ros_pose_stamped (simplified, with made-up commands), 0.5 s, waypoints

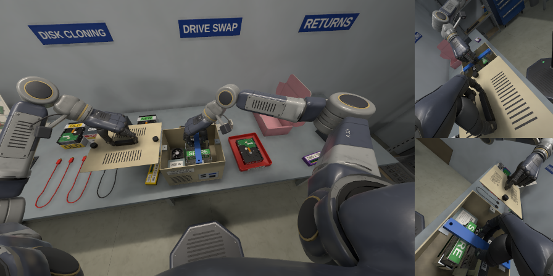R 449 -26 988, 1 0 -100, 2 100 0, 19, tips 15 27 125, 24 61 125, 6 61 125, -10 43 56, -22 41 51. L 458 237 1042, 0 0 -100, 3 100 0, 44, tips 15 -7 124, 15 -86 126, 6 -45 63, -10 -43 56, -22 -42 51. Base. Head -10 52. Camera 109 -12 1454, 60 -11 -79, -17 -98 0
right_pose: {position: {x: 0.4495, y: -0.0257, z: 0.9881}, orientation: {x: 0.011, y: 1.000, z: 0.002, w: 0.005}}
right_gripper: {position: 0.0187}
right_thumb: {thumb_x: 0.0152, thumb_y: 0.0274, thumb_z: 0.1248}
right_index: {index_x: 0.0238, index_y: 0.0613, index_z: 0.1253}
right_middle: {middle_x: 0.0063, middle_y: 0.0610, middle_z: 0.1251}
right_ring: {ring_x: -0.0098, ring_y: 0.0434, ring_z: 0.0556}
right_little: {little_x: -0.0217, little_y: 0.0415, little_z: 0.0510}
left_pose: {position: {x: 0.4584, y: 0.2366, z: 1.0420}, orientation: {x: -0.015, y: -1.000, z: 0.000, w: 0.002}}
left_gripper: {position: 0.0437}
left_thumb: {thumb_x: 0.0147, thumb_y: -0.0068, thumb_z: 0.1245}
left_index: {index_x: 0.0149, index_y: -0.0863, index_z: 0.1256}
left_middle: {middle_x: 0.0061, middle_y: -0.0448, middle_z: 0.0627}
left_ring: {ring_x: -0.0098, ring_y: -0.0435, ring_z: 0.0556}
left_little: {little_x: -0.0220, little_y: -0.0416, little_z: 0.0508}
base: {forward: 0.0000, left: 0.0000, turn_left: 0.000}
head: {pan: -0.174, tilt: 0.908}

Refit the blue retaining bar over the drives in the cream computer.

right_pose: {position: {x: 0.4490, y: -0.0256, z: 0.9771}, orientation: {x: 0.010, y: 1.000, z: 0.002, w: 0.006}}
right_gripper: {position: 0.0042}
right_thumb: {thumb_x: 0.0163, thumb_y: 0.0470, thumb_z: 0.1197}
right_index: {index_x: 0.0221, index_y: 0.0519, index_z: 0.1223}
right_middle: {middle_x: 0.0057, middle_y: 0.0513, middle_z: 0.1206}
right_ring: {ring_x: -0.0100, ring_y: 0.0428, ring_z: 0.0556}
right_little: {little_x: -0.0211, little_y: 0.0411, little_z: 0.0513}
left_pose: {position: {x: 0.4583, y: 0.2363, z: 1.0434}, orientation: {x: -0.014, y: -1.000, z: 0.000, w: 0.002}}
left_gripper: {position: 0.0283}
left_thumb: {thumb_x: 0.0152, thumb_y: -0.0248, thumb_z: 0.1235}
left_index: {index_x: 0.0161, index_y: -0.0687, index_z: 0.1245}
left_middle: {middle_x: 0.0061, middle_y: -0.0448, middle_z: 0.0630}
left_ring: {ring_x: -0.0099, ring_y: -0.0437, ring_z: 0.0555}
left_little: {little_x: -0.0215, little_y: -0.0413, little_z: 0.0512}
base: {forward: 0.0000, left: -0.0001, turn_left: 0.000}
